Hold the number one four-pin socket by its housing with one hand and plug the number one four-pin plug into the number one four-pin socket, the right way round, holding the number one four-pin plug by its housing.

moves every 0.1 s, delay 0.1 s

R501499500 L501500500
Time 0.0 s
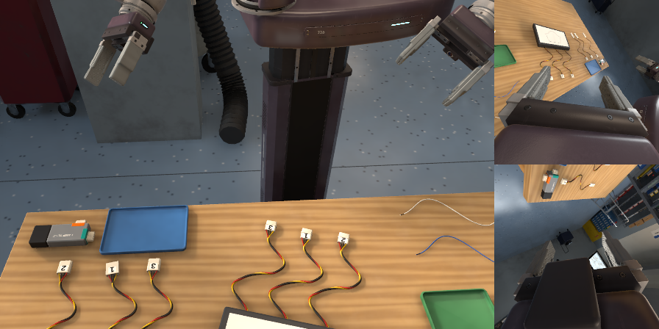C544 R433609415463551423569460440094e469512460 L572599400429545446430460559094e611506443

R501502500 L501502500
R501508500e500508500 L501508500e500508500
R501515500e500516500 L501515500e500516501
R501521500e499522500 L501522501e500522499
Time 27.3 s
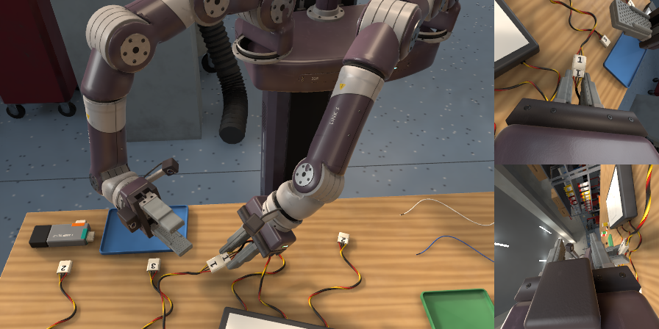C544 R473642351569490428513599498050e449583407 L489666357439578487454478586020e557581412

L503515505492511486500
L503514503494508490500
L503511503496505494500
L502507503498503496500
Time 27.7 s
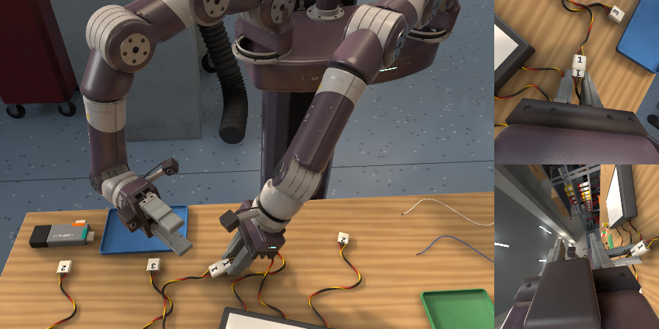C544 R473642351569490428513599498050e449583407 L490673358453587486465496594020e553586414

hold
hold
hold
hold
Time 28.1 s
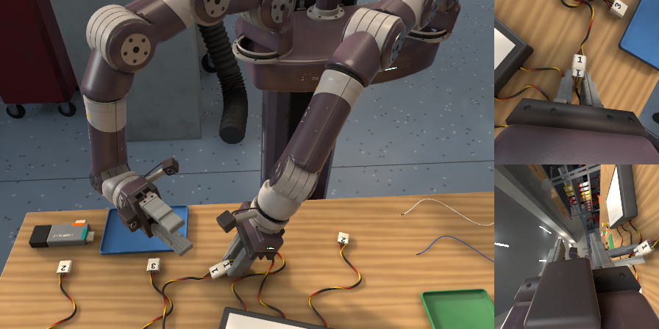C544 R473642351569490428513599498050e449583407 L490674358454588485466498594020e552587414

L501501503500500500524
hold
hold
hold
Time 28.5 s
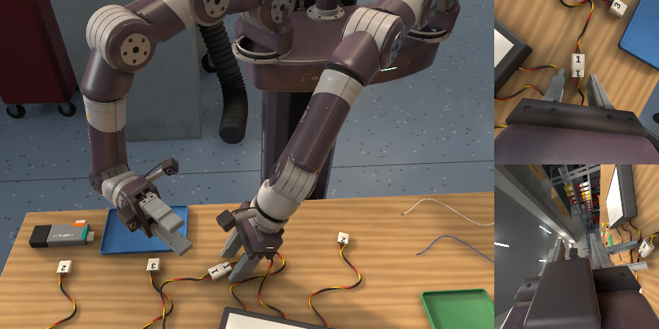C544 R473642351569490428513599498050e449583407 L490674359454588485466499594044e552587414

hold
L502499501
L502497501
L503492502
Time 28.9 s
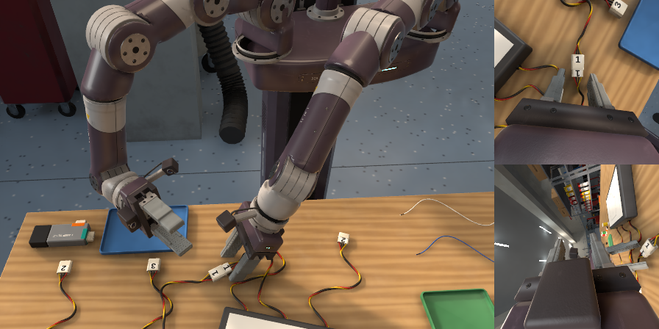C544 R473642351569490428513599498050e449583407 L490674359454588485466498594044e552587414

L504484503
L508473505
L513463507
L517456510
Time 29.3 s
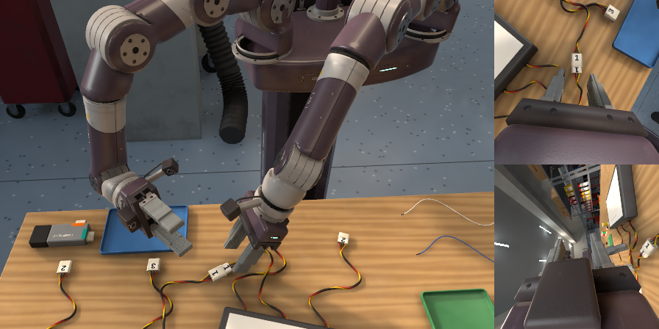C544 R473642351569490428513599498050e449583407 L492666360454588485466498594044e553579415

L520453512
L518460511
L513472508
L507485505501501499500
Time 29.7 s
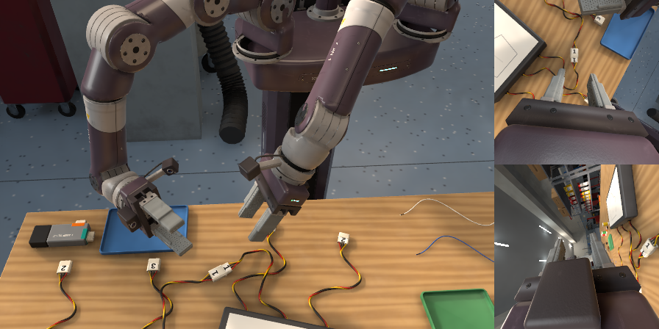C544 R473642351569489428513599498050e449583407 L499648364454587484466499594044e558558418

hold
L501498501
hold
hold
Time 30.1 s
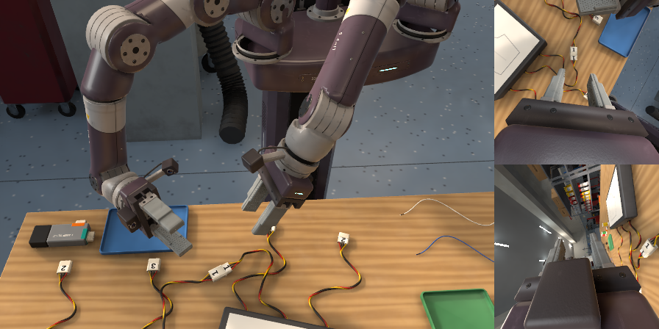C544 R473642351569490428513599498050e449583407 L500646364455588486467498594044e559555419

hold
L501499502
hold
L502499502
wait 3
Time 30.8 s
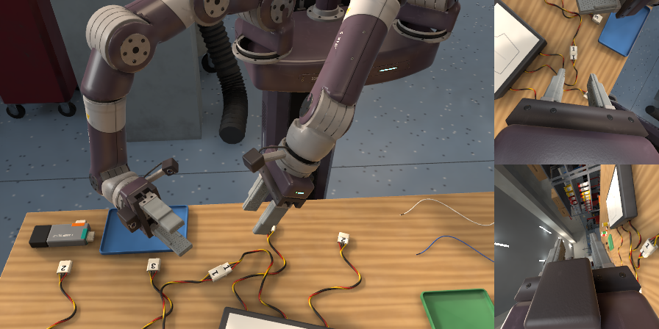C544 R473642351569490428513599498050e449583407 L501646365455588486467498594044e559554419

hold
hold
hold
hold
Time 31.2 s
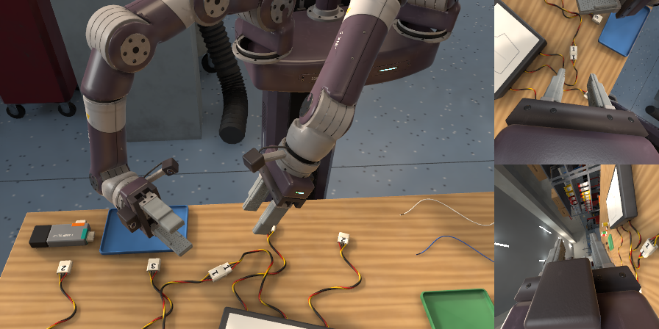C544 R473642351569490428513599498050e449583407 L501646365455588486467498594044e559554419

hold
hold
hold
hold
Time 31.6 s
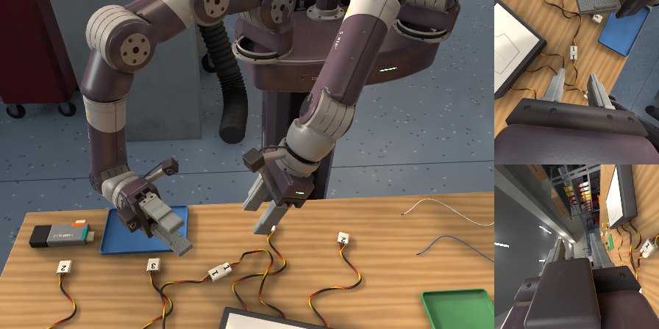C544 R473642351569490428513599498050e449583407 L501646365455588486467498594044e559554419

done
